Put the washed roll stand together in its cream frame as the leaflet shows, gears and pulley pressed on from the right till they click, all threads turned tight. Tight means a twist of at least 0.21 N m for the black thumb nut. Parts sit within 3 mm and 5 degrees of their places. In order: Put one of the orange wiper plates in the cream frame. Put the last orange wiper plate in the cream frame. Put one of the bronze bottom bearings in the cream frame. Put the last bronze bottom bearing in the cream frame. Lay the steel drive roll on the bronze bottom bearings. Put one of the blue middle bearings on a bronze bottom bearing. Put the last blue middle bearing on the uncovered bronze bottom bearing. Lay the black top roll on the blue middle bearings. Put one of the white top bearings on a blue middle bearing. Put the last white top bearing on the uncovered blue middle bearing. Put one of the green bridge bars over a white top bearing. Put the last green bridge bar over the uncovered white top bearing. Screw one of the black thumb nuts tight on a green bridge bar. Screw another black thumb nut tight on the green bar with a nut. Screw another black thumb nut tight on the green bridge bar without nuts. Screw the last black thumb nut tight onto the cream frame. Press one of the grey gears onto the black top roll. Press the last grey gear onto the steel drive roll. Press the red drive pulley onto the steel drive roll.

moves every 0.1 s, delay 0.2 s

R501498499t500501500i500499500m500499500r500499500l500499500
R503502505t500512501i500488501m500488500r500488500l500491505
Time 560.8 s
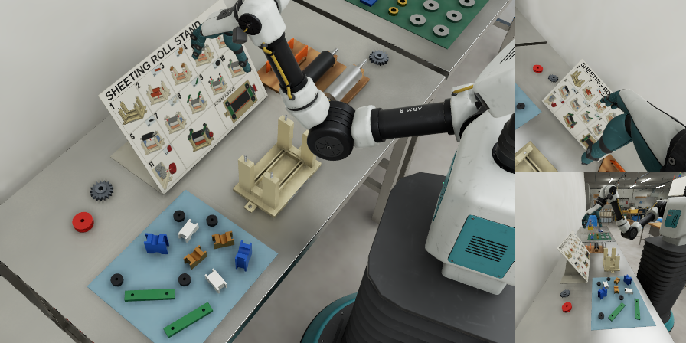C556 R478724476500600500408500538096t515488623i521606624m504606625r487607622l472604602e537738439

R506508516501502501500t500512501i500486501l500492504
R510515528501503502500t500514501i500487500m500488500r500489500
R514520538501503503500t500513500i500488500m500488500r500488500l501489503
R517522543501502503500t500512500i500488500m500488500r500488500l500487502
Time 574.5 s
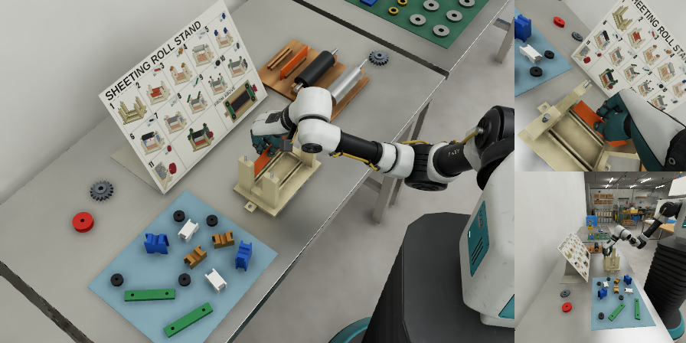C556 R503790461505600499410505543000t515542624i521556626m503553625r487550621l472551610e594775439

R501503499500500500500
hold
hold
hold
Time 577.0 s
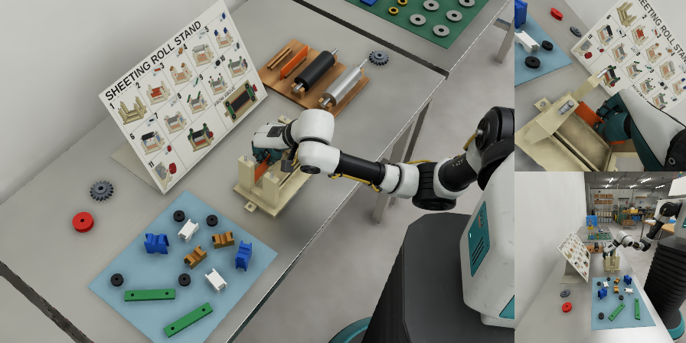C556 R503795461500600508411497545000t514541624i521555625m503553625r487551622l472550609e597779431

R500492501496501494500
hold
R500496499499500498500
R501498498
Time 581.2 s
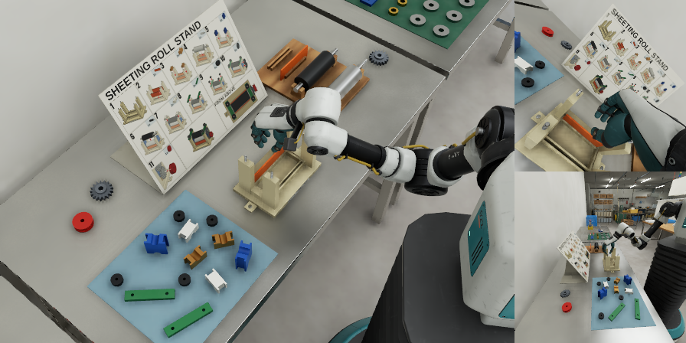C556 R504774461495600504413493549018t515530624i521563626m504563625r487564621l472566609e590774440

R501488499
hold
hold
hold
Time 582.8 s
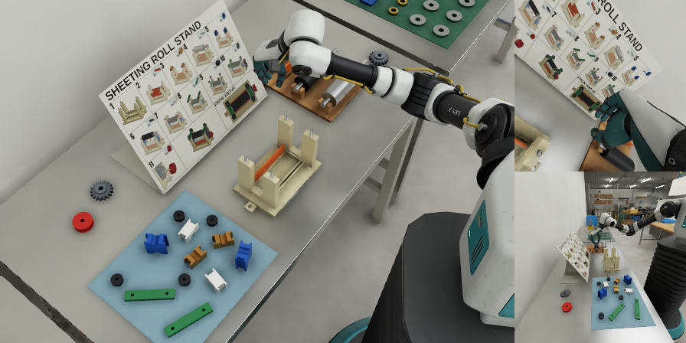C556 R507768506513599501418511556020t515529624i521564626m504564625r487565621l472567609e593747472

R519503550496503501500
R521505554495502502500
R521510555496499504500
R520514553499495506500
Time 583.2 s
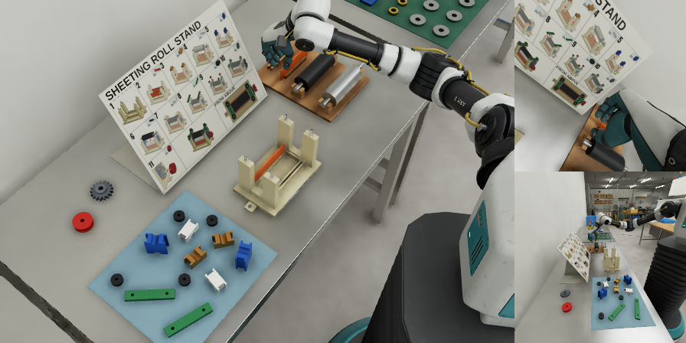C556 R513770525513599494420514558020t515529624i521564626m504564625r487565621l472567609e597737478

R519518550503491508500
R518520544506490509500
R513523531506492507500
R508523517505495504500
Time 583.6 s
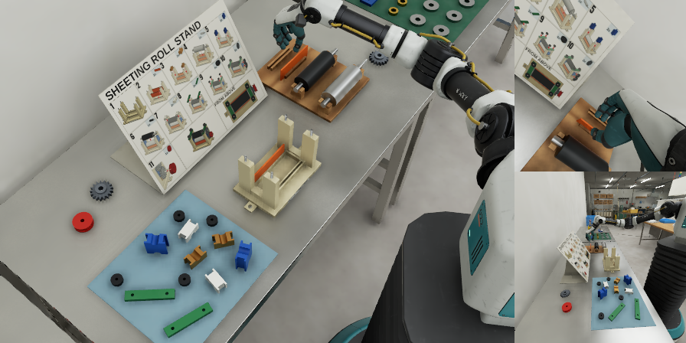C556 R520778546504600496413506550020t515529624i521564626m504564625r487565621l472567609e597733480

R502516505
R501506500502499501500
hold
hold
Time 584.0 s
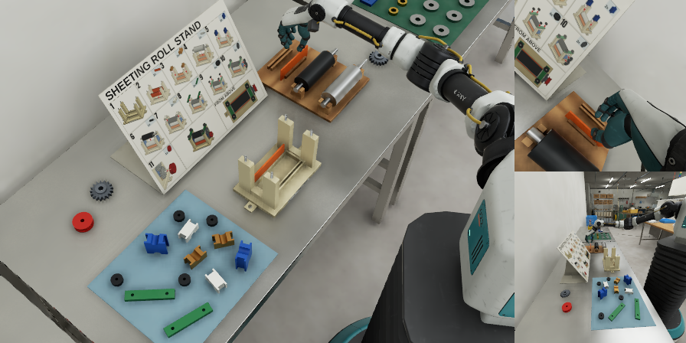C556 R522785552500600500411500546020t515529624i521564626m504564625r487565621l472567609e595735479

hold
hold
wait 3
R502497497
hold
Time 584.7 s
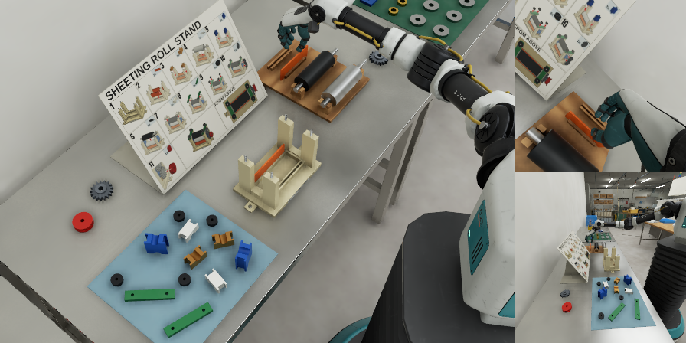C556 R522785551500600500411500546020t515529624i521564626m504564625r487565621l472567609e595735479

hold
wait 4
R502507498
R502518497500501500500
R502525497
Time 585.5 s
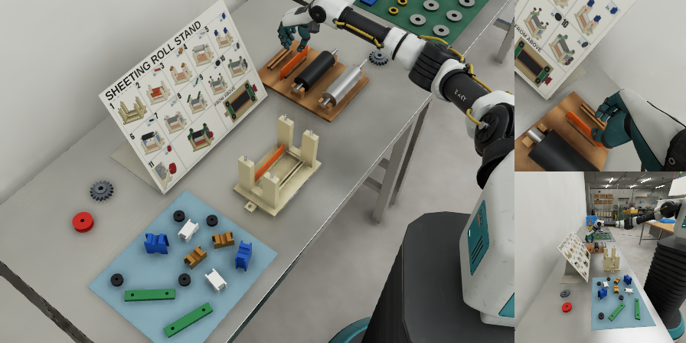C556 R522785551500600501411500546020t515529624i521564626m504564625r487565621l472567609e596735479

R501524497
R501520498500500500500
R501514498
R501507498
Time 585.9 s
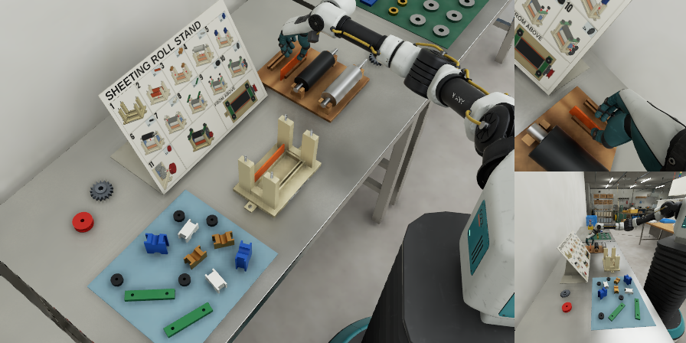C556 R522795551500600500411500546020t515529624i521564626m504564625r487565621l472567609e592739477

hold
hold
Rt500506500i500494500m500495500r500495500l500495500
hold
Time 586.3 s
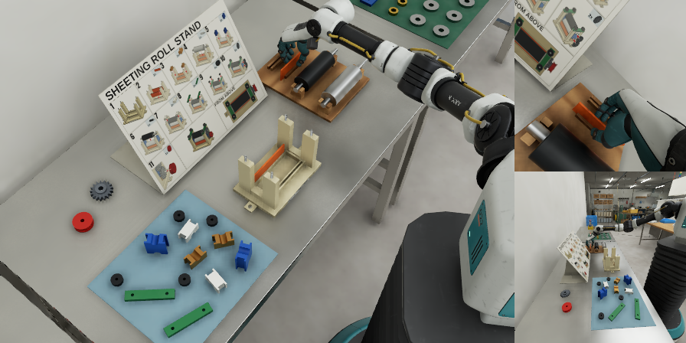C556 R522798551500600500411500546020t515529624i521564626m504564625r487565621l472567609e590739476

Ri500494500m500495500r500495500l500495500
Rt500505500i500494500m500495500r500495500l500495500
Rt500505500i500494500m500495500r500495500l500495500
Rt500505500i500493500m500495500r500495500l500495500
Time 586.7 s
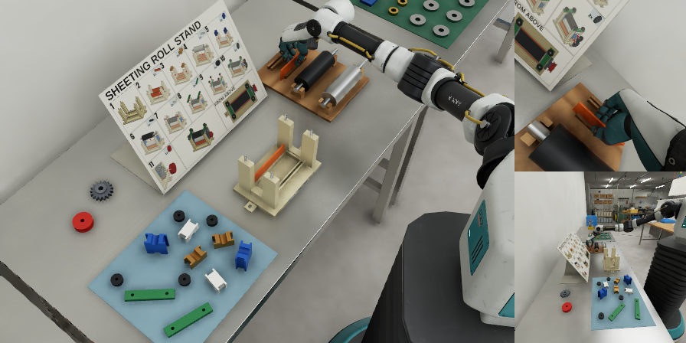C556 R522798551500600500411500546007t515536625i521557626m504558625r487558622l472561609e590740476

Rt500500499i500498499m500495500r500495500l500495500
Rt501508497i500493497m500499499r500493500l500493500
Rt503524490i499486494m501496497
Rt505537481i498479490m501493495
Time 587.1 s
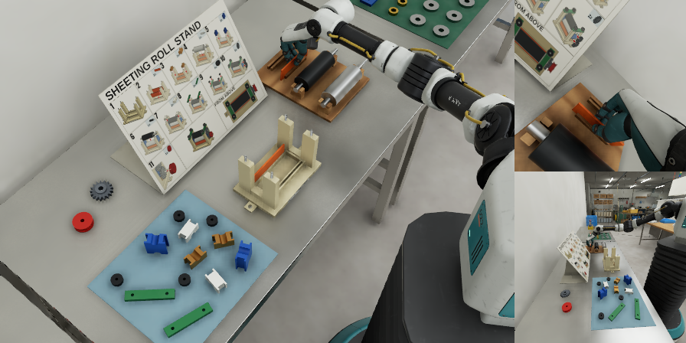C556 R522798551500600500411500546001t515537624i521554626m504552625r487552622l472554609e590740476

Rt505539478i497476488m501491495r501494497
Ri497475487r502493496
R501491497t504536479
R501480496
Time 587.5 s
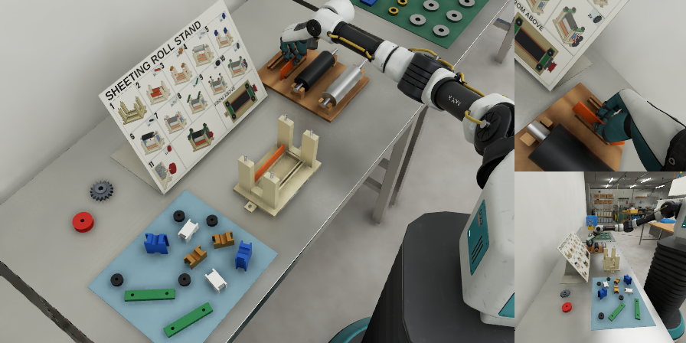C556 R522798551500600500411500546000t516541624i522554626m505552624r487549622l472550609e590740476

R497471490500499498500r501494497
R491468478499497496500
R485468467499496494500
R483469460499496493500
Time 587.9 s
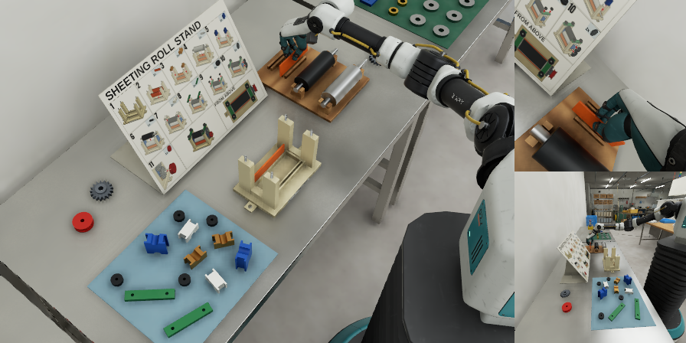C556 R520790548503600500411502545000t516541624i522555626m505552624r488549621l472550609e595738478

R481469455499497494500
R481470453500498496500
R482473452500498497500
R483476451
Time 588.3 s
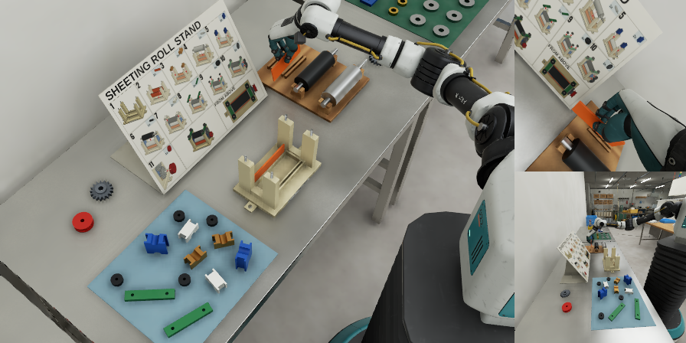C556 R513778531511599500409510541000t516541624i522555626m505552624r488549621l472550609e598738478

R484477450499500500500
R487478448500501501500
R490479447500503501500
R494479446501504502500
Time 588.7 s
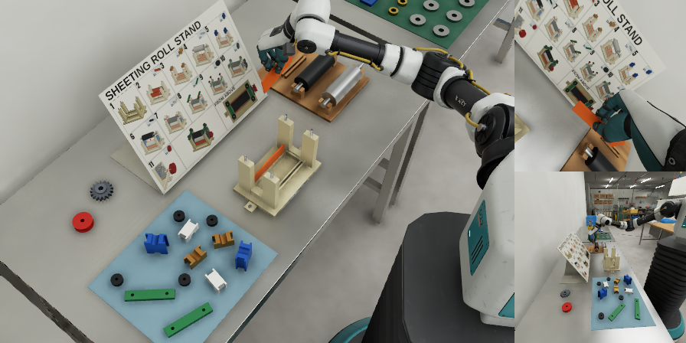C556 R507769511511599500409510541000t516541624i522555626m505552624r488549621l472550609e598740477

R498479447502506502500
R504480447503508503500
R508482448503510504500
R512485451503510504500
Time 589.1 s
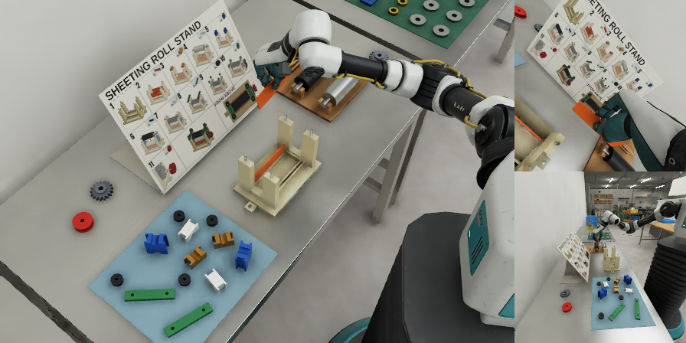C556 R507761490508600503413506548000t516541624i522555626m505552624r488549621l472550609e597747473

R513490459502508503500
R512494468501505503500
R510499471500502502500
R509504466500499503500
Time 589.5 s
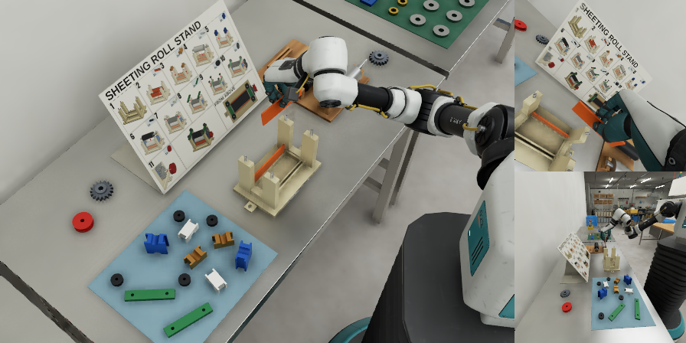C556 R512757474502600505419499558000t516541624i522555626m505552624r488549621l472550609e595757464

R508509459500494504500
R506513455499489504500
R504518461499489503500t503535480i497474487r501494497
R502521475499492502500
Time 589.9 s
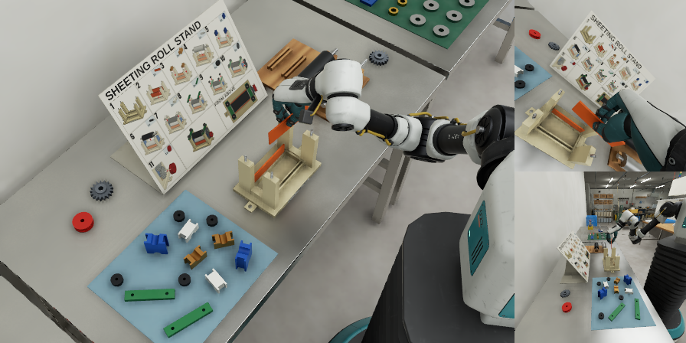C556 R515761459496600505415495552000t516541624i522555626m505552624r488549621l472550609e595769450

R500518488
R500509496
R500502498
hold
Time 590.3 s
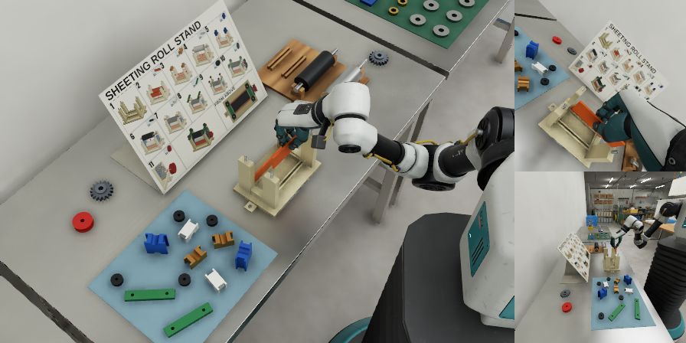C556 R516768452494600503412493546000t516541624i521555626m505552624r487548621l472550609e598775440

hold
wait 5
R498499499
hold
Rt502535480i498473486r501494497
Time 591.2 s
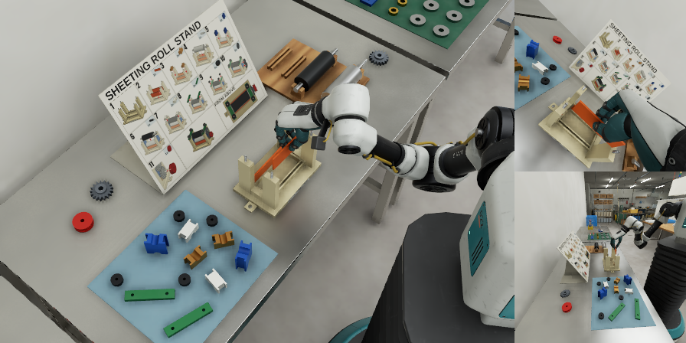C556 R516768452494600503412494546000t516541624i521555626m505552624r487548621l472550609e598775440

hold
hold
hold
hold
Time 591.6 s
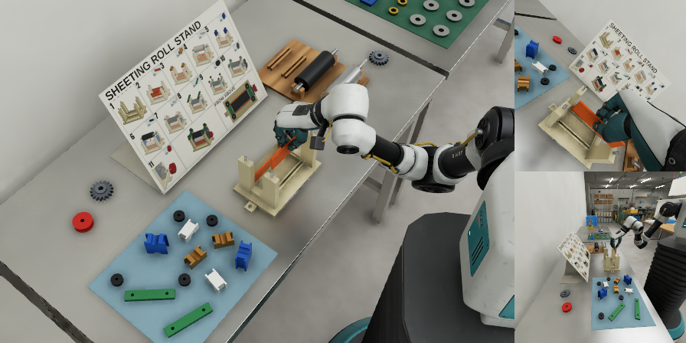C556 R515768453494600503412494546000t516541624i521555626m505552624r487548621l472550609e598775440

hold
R500506499498496500500
R499515500497493499500i498473486r502493497
R499524501496495497500
R498530500497498495500
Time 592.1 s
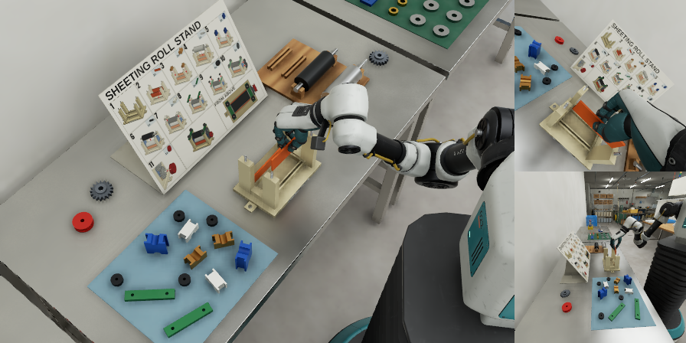C556 R515771453495600501410495542000t516541624i521555626m505552624r487548621l472550609e603773445

R497536499498500493500
R497538498498500492500
R498533499499500494500
R499524500499500497500
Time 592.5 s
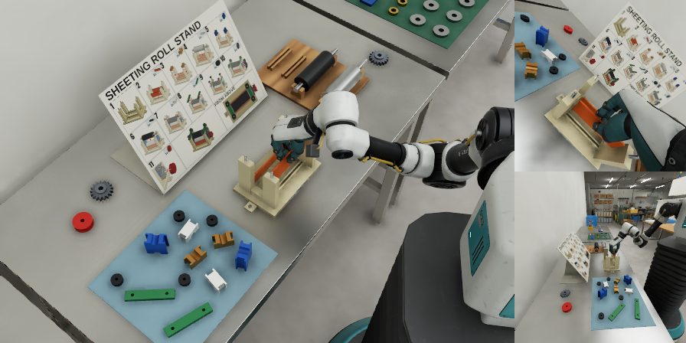C556 R514785453504600497409505541000t516541624i521555626m505552624r488548621l472550609e604776440

R500513500t501535481
R501504499
hold
hold
